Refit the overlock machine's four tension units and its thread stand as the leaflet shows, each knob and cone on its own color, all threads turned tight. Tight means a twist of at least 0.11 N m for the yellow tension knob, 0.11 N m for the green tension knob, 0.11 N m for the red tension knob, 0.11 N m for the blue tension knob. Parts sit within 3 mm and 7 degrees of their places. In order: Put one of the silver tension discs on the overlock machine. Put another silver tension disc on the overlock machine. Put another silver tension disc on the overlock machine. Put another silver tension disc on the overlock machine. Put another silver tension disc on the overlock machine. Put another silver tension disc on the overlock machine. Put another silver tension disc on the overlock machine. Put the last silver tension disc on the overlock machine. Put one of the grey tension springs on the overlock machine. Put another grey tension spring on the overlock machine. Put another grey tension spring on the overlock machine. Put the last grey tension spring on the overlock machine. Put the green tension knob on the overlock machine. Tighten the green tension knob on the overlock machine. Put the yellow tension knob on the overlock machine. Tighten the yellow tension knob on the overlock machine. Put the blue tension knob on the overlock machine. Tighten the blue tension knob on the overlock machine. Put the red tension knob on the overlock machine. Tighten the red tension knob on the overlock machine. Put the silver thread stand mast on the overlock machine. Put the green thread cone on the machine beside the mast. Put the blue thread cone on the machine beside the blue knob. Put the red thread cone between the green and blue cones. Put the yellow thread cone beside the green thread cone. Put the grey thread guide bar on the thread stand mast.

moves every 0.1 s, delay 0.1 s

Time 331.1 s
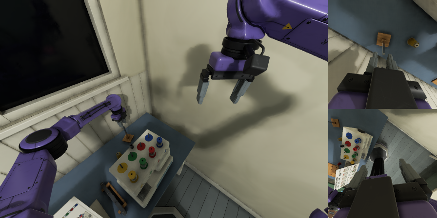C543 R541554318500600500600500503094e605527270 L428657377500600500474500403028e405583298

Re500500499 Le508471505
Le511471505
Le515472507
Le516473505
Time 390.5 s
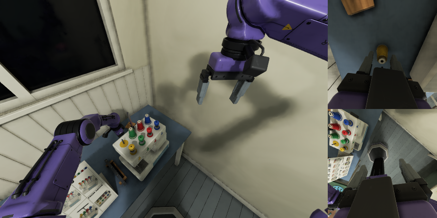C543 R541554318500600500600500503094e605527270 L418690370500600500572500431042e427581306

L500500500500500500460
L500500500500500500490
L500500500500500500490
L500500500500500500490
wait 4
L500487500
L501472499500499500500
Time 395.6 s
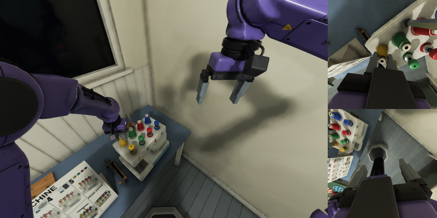C543 R541554318500600500600500503094e605527270 L445631332500600500599500515028e453517272

hold
hold
hold
L500501500500500500522
hold
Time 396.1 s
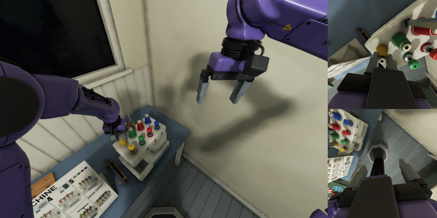C543 R541554318500600500600500503094e605527270 L445631332500600500599500515030e453517272

hold
hold
L500492500
L500478500
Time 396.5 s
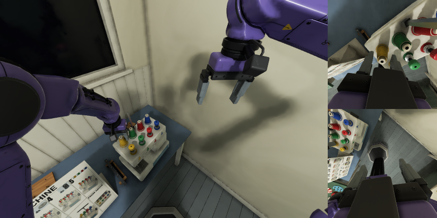C543 R541554318500600500600500503094e605527270 L445631332500600500599500515050e453517272

L497468496500496500482
L492466490500490500500
L485472482499483500500e495486474
L479480476499478501500e494488475
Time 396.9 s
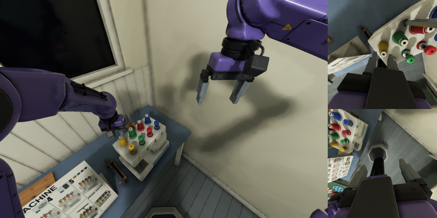C543 R541554318500600500600500503094e605527270 L443620329500600500597500524032e453513265

L475492473499476501500
L474505473499475501500
L474521475499475501500
L473536478499475501500
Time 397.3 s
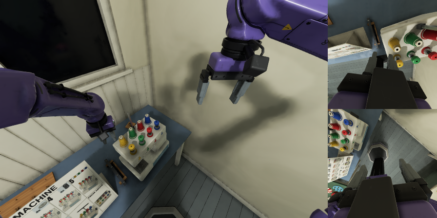C543 R541554318500600500600500503094e605527270 L435620321499600499587501550032e452510260

L473550481499477501500
L476559485500480501500
L480562488500484500500
L485561491500488500500
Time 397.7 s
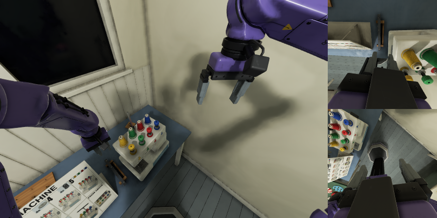C543 R541554318500600500600500503094e605527270 L427638315499600498572502569032e448515271

L489556493500491500500
L492552495501494501500
L494548497501496501500
L495546498501497501500
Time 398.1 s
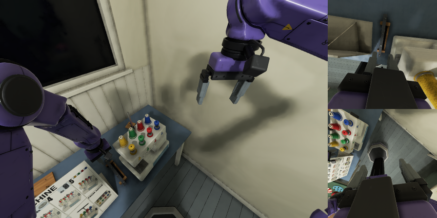C543 R541554318500600500600500503094e605527270 L423656313499600498566502575032e441524284

L496545499
L497544499500498500500
L498544499
L499544499501498500500
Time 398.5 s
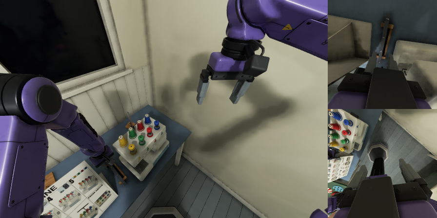C543 R541554318500600500600500503094e605527270 L422671312499600498564502577032e435535294

L499543499
L499539499
L500530500
L500517500
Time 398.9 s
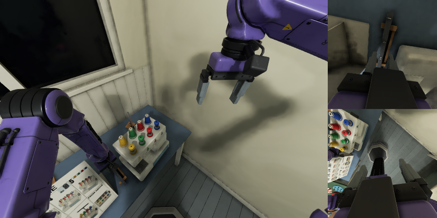C543 R541554318500600500600500503094e605527270 L422685312499600498563502578032e430547300

hold
hold
hold
L501512499500501500500
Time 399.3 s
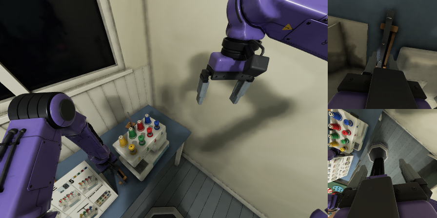C543 R541554318500600500600500503094e605527270 L422686312499600499563502578032e429549301

L502523499
L502529498
L501526499500501500500
L500519500
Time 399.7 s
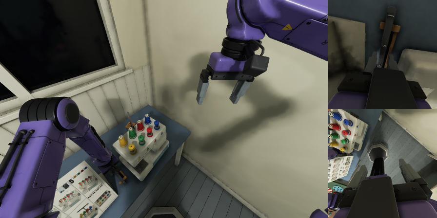C543 R541554318500600500600500503094e605527270 L423694312499600498564502577032e428556303

L500514500
hold
hold
hold
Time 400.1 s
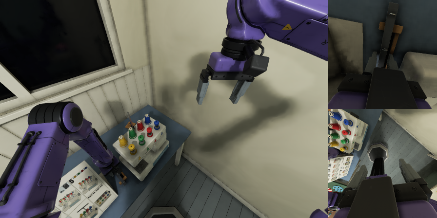C543 R541554318500600500600500503094e605527270 L423698312499600498564502577032e428559304

L500500500500500500468
hold
hold
hold
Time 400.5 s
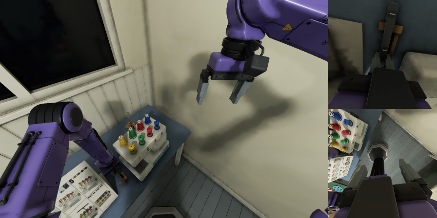C543 R541554318500600500600500503094e605527270 L423698312499600498564502577016e428559304

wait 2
L500486500
L500472500
L500459500
L500454499
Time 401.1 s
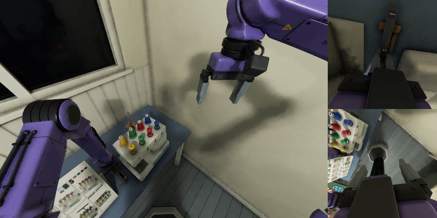C543 R541554318500600500600500503094e605527270 L423691312499600499564502577016e429552302

L500453500
L501454500
L501455500499501500500
L501456500
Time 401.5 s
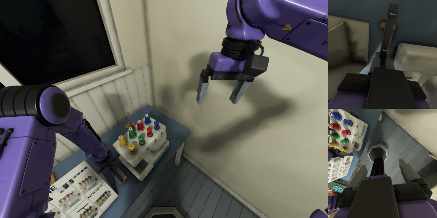C543 R541554318500600500600500503094e605527270 L423675312499600499564502577016e433539296

L501456501499502500500
L502456502500502500500
L502455502500503500500
L503455502500503500500
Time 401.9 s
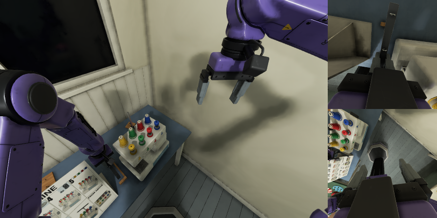C543 R541554318500600500600500503094e605527270 L423660312499600499566502575016e439527287

L503452502499504500500e523472467
L504450503499505500500
L506444505499508500500
L508439507500510500500
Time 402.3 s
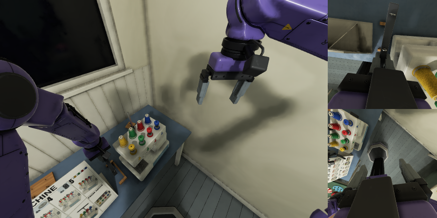C543 R541554318500600500600500503094e605527270 L425644313499600498570502571016e446517275

L511435510500514500500
L514434512500518500500
L516439515499521499500
L518447517499524499500
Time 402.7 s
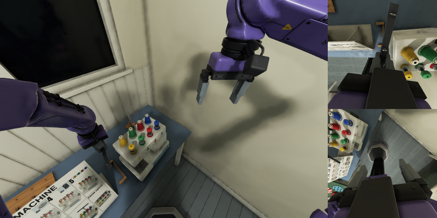C543 R541554318500600500600500503094e605527270 L429622317498600499582502557016e451510260

L519458520499525499500
L519468521499526499500
L519475522499525500500
L519479522500525500500
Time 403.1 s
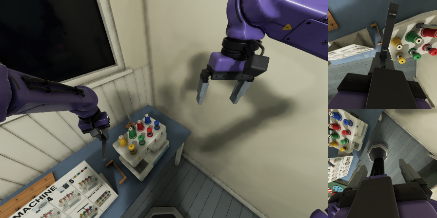C543 R541554318500600500600500503094e605527270 L435610323499600498595502531016e449509256

L518481524500525499500
L517482526500525499500e493502511
L516483529500525499500e493504515
L514484531500525499500
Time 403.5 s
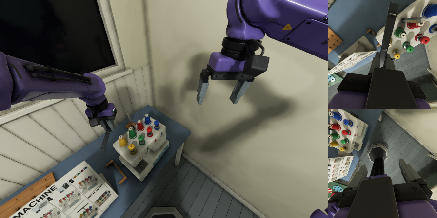C543 R541554318500600500600500503094e605527270 L441604332499600498600501503016e447509259

L514486534501525499500
L514489535501525499500
L515493534501525499500
L516495533501525499500
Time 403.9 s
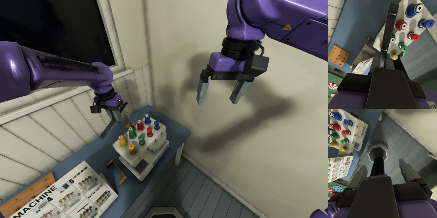C543 R541554318500600500600500503094e605527270 L445600343499600499597500474016e444512266

L517497532501525500500
L518499530501525500500
L515501526501521500500
L512502521501517499500
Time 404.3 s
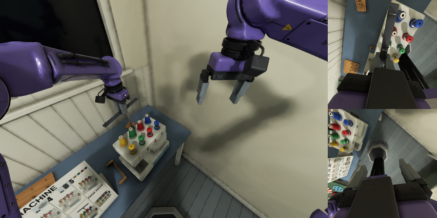C543 R541554318500600500600500503094e605527270 L451599353499600500585500448016e442517275

L507502513
L503501506500505500500
hold
hold
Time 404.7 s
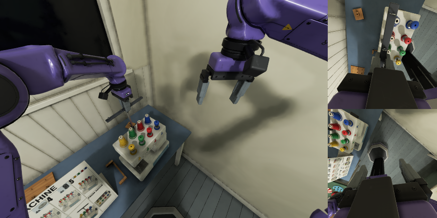C543 R541554318500600500600500503094e605527270 L453600357500600500580500440016e442519278

hold
hold
L500504500
L500508499
L500511499
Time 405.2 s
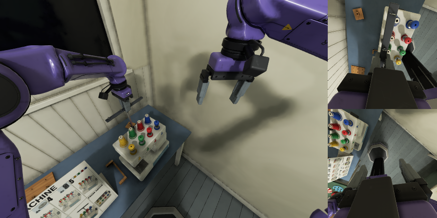C543 R541554318500600500600500503094e605527270 L453600357500600500580500440016e442519278

L500511499
L500508500
hold
L500501500
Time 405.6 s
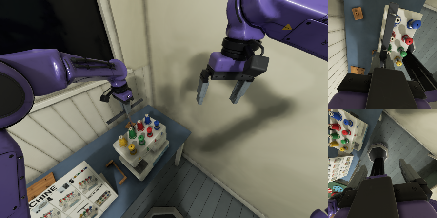C543 R541554318500600500600500503094e605527270 L453604357500600500580500440016e442520279

hold
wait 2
L500503500
L500507500
L500509500
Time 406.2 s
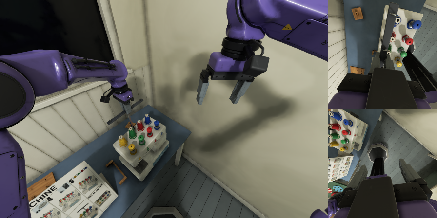C543 R541554318500600500600500503094e605527270 L453605357500600500580500440016e442520279

L500508500
hold
hold
hold
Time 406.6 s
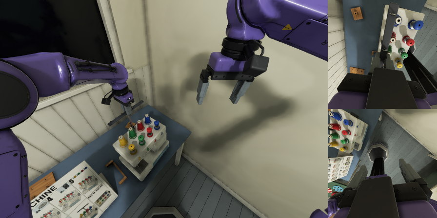C543 R541554318500600500600500503094e605527270 L453607357500600500580500440016e442520280

hold
hold
L499501500
hold
hold
L499501499500500500516
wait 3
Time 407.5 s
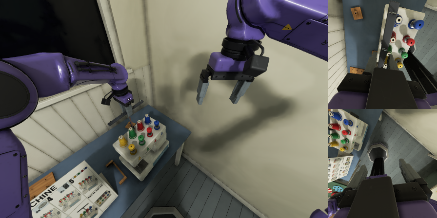C543 R541554318500600500600500503094e605527270 L452607356500600500580500440032e442520279

L501493500
L501481500
L507471496
L518466487
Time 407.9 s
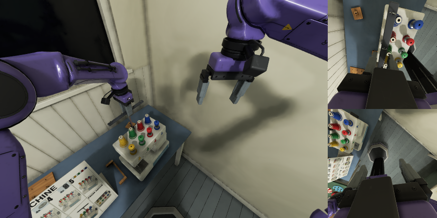C543 R541554318500600500600500503094e605527270 L453604356500600500580500440032e442519278

L531467476
L543471467
L549475462
L553480461
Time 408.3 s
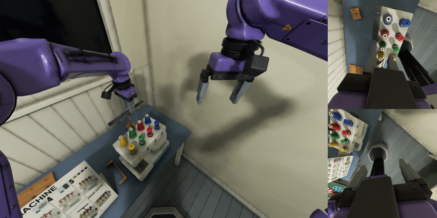C543 R541554318500600500600500503094e605527270 L463593349499600500580501440032e447514269

L549487464e513490474
L540496470e507493482
L527501479e502496490
L514503489
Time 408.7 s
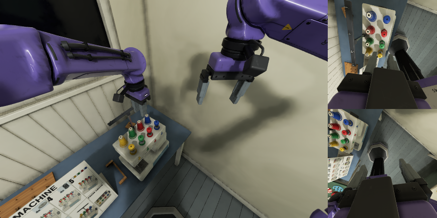C543 R541554318500600500600500503094e604527270 L478589338499600500580501440032e451511262

L506502496
L502501499
hold
hold
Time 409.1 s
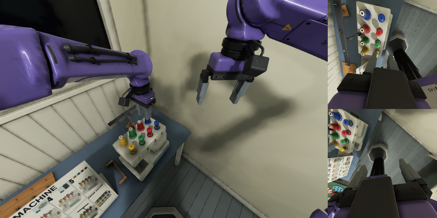C543 R541554318500600500600500503094e605527270 L481590336499600500580500440032e451511261

hold
hold
hold
hold
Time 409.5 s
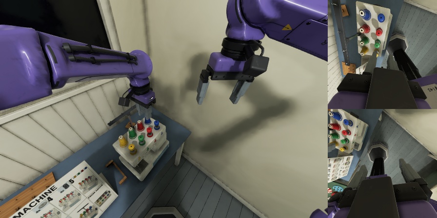C543 R541554318500600500600500503094e605527270 L481590336500600500580500440032e451511261

hold
hold
hold
hold
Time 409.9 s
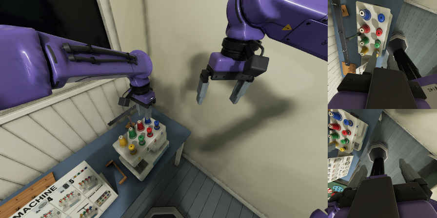C543 R541554318500600500600500503094e605527270 L481590336500600500580500440032e451511261

done
